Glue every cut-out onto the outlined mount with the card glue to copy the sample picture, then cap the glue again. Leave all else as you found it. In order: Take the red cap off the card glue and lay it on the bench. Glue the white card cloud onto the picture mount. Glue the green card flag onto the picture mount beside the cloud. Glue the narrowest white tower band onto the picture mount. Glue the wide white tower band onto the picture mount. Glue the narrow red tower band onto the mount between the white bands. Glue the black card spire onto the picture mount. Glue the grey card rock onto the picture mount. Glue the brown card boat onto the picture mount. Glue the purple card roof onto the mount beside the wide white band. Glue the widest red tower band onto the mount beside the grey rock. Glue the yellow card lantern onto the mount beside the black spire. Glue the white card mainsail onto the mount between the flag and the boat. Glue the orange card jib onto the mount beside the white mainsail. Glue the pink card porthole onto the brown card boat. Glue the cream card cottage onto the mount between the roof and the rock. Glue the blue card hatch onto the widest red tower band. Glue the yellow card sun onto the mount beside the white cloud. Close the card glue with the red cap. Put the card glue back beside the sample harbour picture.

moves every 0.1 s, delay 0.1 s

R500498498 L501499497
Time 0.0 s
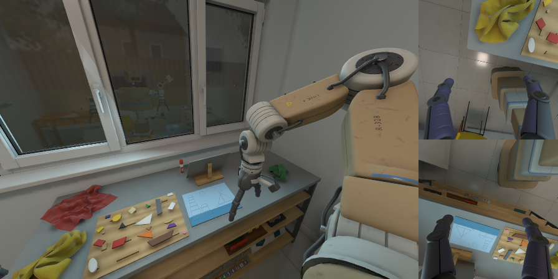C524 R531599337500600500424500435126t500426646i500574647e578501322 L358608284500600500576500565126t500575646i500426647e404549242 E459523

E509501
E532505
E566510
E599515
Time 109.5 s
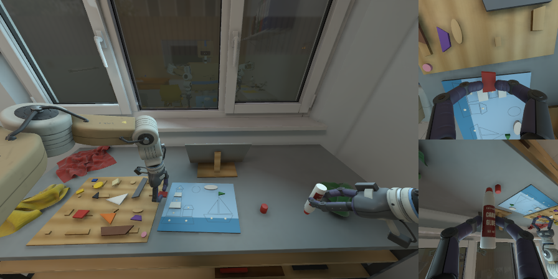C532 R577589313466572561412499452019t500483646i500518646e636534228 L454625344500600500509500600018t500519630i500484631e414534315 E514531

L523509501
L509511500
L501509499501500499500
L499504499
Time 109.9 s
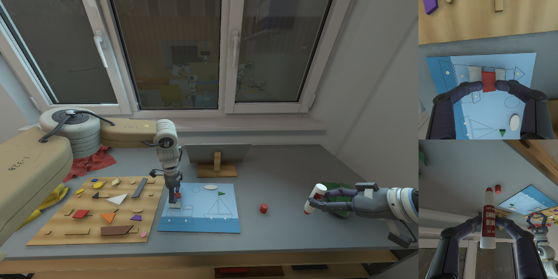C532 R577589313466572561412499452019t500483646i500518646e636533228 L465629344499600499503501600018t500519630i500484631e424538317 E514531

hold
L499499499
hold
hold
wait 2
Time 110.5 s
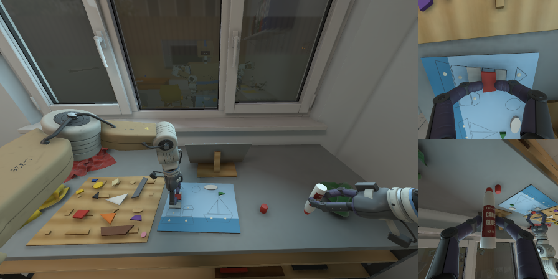C532 R577589313466572561412499452019t500483646i500518646e636534228 L465631344500600500503500600018t500519630i500484631e424539317 E514531

L499499499
L498499500
L497500500
L498499499
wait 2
L500502498
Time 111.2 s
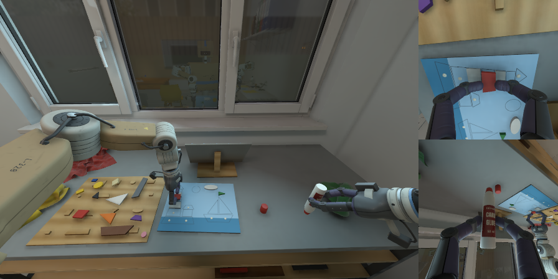C532 R577589313466572561412499452019t500483646i500518646e636534228 L464631344500600500503500600018t500519630i500484631e423539317 E514531

L501505497
L500505498
L499504499
L499503499
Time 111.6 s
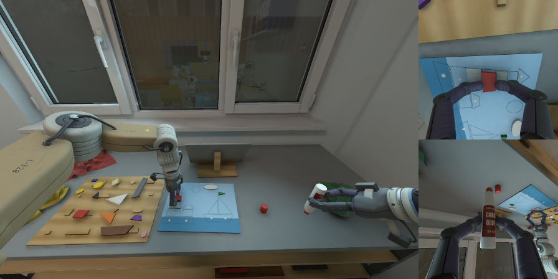C532 R577589313466572561412499452019t500483646i500518646e636534228 L465633344500600500503500600018t500519630i500484631e424540317 E514531

L499502499t500497498i500504498
Lt500499499i500501499
Lt500501500i500499500
Lt500504500i500497500
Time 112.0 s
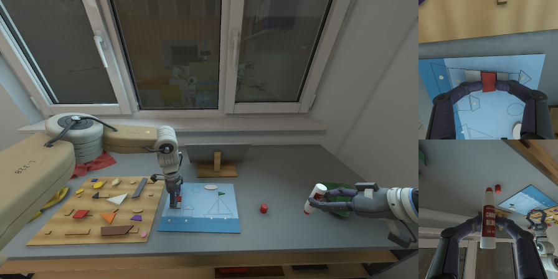C532 R577589313466572561412499452019t500483646i500518646e636534228 L465634344500600500503500600018t500519630i500484631e424541317 E514531

Li500496500
Lt500502500i500496500
hold
Lt500499500
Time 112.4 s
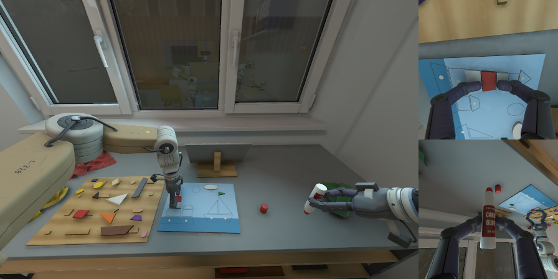C532 R577589313466572561412499452019t500483646i500518646e636534228 L465634344500600500503500600025t500522630i500481631e424541317 E514531

hold
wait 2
L499489499500496500500
L495478499500492500500
L480476499500482500500e484484496
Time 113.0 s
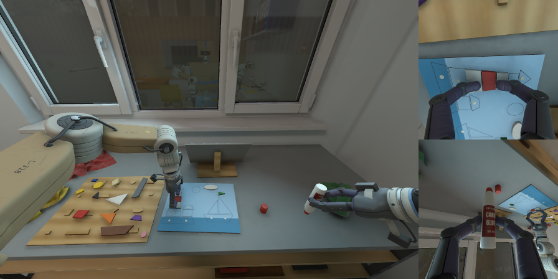C532 R577589313466572561412499452019t500483646i500518646e636534228 L465633344500600500501500600025t500521630i500480631e424540317 E514531

L464480500500472500500e473482493
L452488500500467500500
L447494500499465500500
L446497501499465500500e462499487
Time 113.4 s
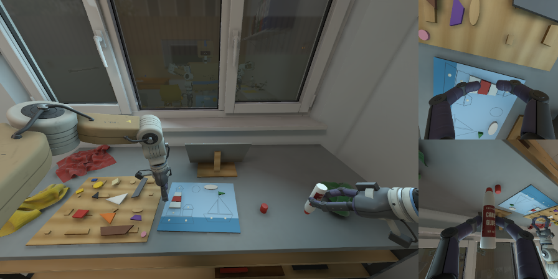C532 R577588313466572561412499452019t500483646i500518646e636533228 L452624344500600501466499594025t500521630i500479631e412533315 E514531

L446499501500465500500e467499486
L447499500500465500500e469501485
L447499500500466500500e471502484
L446500501500466500500
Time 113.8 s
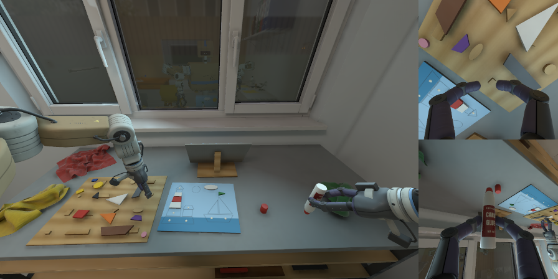C532 R577589313466572561412499452019t500483646i500518646e637534228 L429625345501600500424500565025t500521630i500479631e396534308 E514531

L448499501500466501500
L447499500500465501500
L448499500500466501500
L448499500500466500500
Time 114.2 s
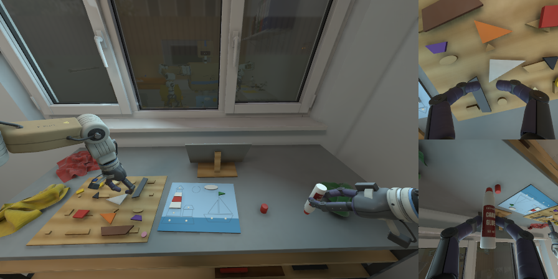C532 R577589313466572561412499452019t500483646i500518646e637534228 L407625346501600500402501519025t500521630i500479631e385536301 E514531

L449499501500466500500
L454500501500469501500
L462501500500475501500
L472501499500481501500
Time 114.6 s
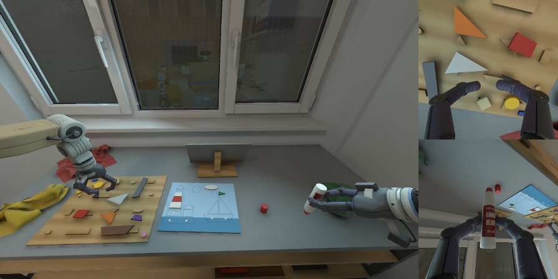C532 R577589313466572561412499452019t500483646i500518646e637534229 L383625347501600500406501466025t500521630i500479631e380539296 E514531

L481500499500487501500
L490499500500493501500
L495499500501497501500
hold
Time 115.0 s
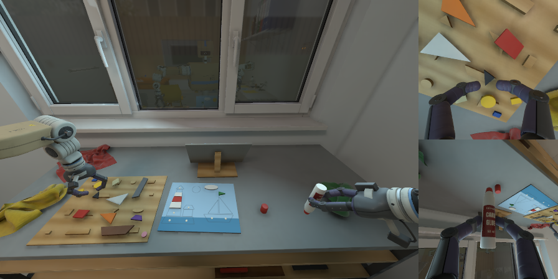C532 R577589313466572561412499452019t500483646i500518646e637534229 L376626347501600499413500450025t500521630i500479631e380540297 E514531

L500498498500500500500
hold
hold
hold
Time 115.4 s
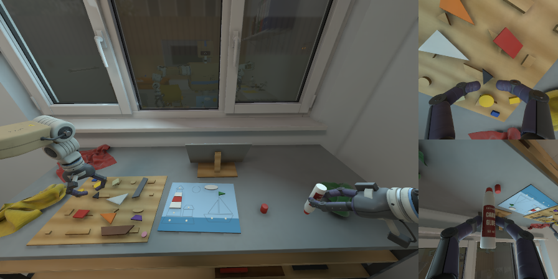C532 R577589313466572561412499452019t500483646i500518646e637534228 L375626347500600500413500450025t500521630i500479631e380540297 E514531

hold
hold
L502498499
L503498498
L502498498
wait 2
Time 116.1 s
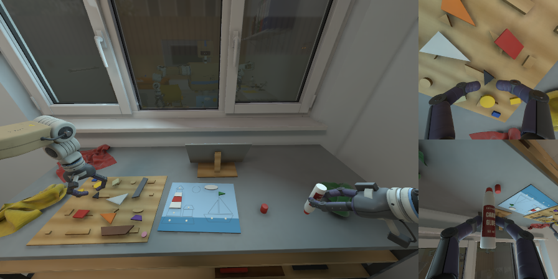C532 R577589313466572561412499452019t500483646i500518646e637534229 L376626347500600500413500450025t500521630i500479631e380540296 E514531

L500505500
L500512501501500501500
L500514500
L500512499
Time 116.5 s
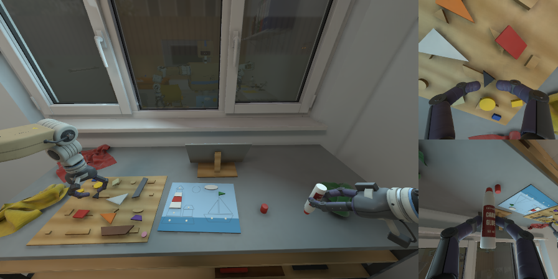C532 R577589313466572561412499452019t500483646i500518646e637534228 L376630348500600500413500450025t500521630i500479631e380541297 E514531

L500508499
L500504498
hold
hold
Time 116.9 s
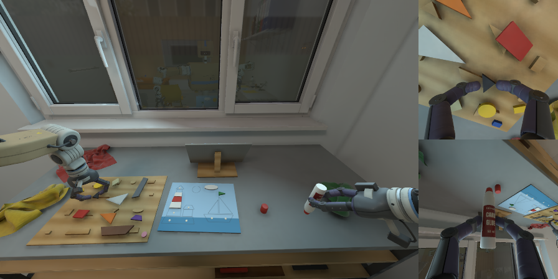C532 R577589313466572561412499452019t500483646i500518646e637534228 L376633348500600500413500450025t500521630i500479631e381543297 E514531

L501499499
Lt500495500i500505500
hold
Li500505500
Lt500497500i500505500
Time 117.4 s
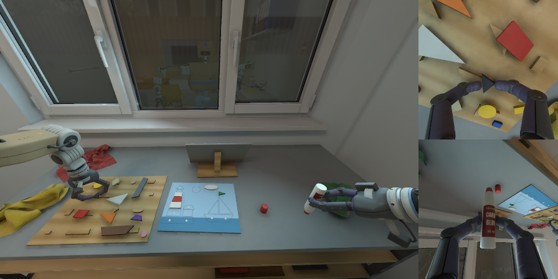C532 R577589313466572561412499452019t500483646i500518646e637534228 L376634348500600500413500450018t500518630i500482631e381544297 E514531

Lt500501499i500502499
Lt500499498i500505497
hold
Lt500496499i500505498
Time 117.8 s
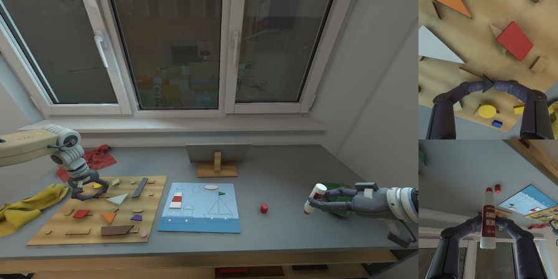C532 R577589313466572561412499452019t500483646i500518646e637534229 L376634348500600500413500450016t500518630i500485630e380544297 E514531

hold
hold
L501487499500503500500t500496498
L506477499500509500500
L522477502500519500500e505486503
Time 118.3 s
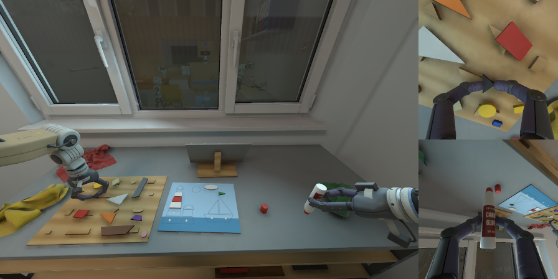C532 R577589313466572561412499452019t500483646i500518646e637534228 L376632348500600500412500452016t500517630i500484631e380543297 E514531

L539482505500528500500e509485508
L550489507500534500500
L554495507500536500500
L555498507500536500500
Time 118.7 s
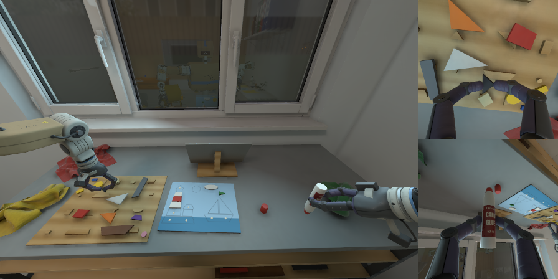C532 R577589313466572561412499452019t500483646i500518646e637533229 L390625350500600501401500487016t500517630i500484631e383537299 E514531

L556498507500536499500
L554498507499535499500
L555498507500535500500
L555498507500535500500
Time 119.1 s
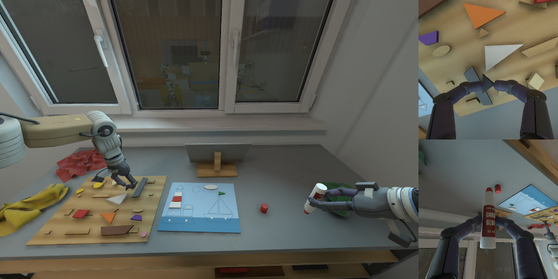C532 R577589313466572561412499452019t500483646i500518646e637533228 L413624353500600500408500540016t500517630i500484631e394535307 E514531

L555498507500536499500
L554499507500536499500e544496516
L554499507500536499500e547495514
L554500508501535499500
